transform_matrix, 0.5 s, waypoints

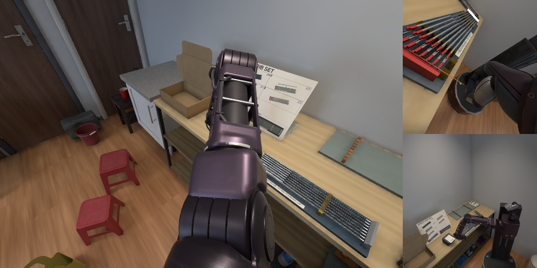R 97 -527 776, 1 2 -100, -79 61 0, 0, tips 15 35 90, 17 43 92, 5 37 56, -8 35 49, -18 35 44. Base. Head -72 42. Camera 75 -83 1330, 23 -70 -67, -95 -31 0
matrix: -0.607 -0.794 0.014 0.097 -0.794 0.607 0.021 -0.527 -0.025 0.002 -1.000 0.776; gripper: 0.000; thumb: 0.015 0.035 0.090; index: 0.017 0.043 0.092; middle: 0.005 0.037 0.056; ring: -0.008 0.035 0.049; little: -0.018 0.035 0.044
base: 0.000 0.000 0.000
head: -1.256 0.735

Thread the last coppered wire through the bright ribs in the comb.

matrix: -0.607 -0.794 0.013 0.097 -0.794 0.607 0.021 -0.527 -0.025 0.002 -1.000 0.776; gripper: 0.006; thumb: 0.015 0.026 0.090; index: 0.015 0.052 0.092; middle: 0.005 0.037 0.062; ring: -0.008 0.035 0.054; little: -0.018 0.033 0.049
head: -1.254 0.735
